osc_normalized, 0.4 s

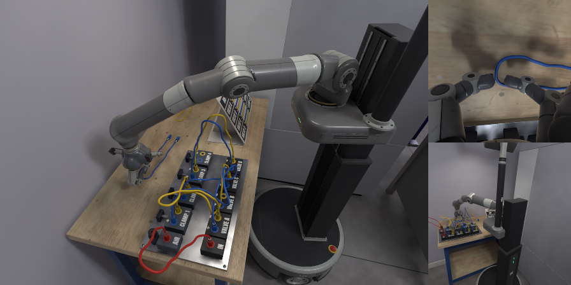R 783 172 19, 3 -12 -99, -19 -97 12, 14, tips 0 -20 158, 30 125 157, 0 18 160, -30 122 159. Base. Camera 430 793 747, 6 -76 -65, -100 -6 -2

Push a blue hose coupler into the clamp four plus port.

[0.002, 0.003, 0.189, 0.000, 0.000, 0.000, 0.82, 0.000, 0.000, 0.000, 0.000, 0.000, 0.000, 0.000, 0.000, 0.000, 0.000, 0.000, 0.000, 0.000, 0.000, 0.000]
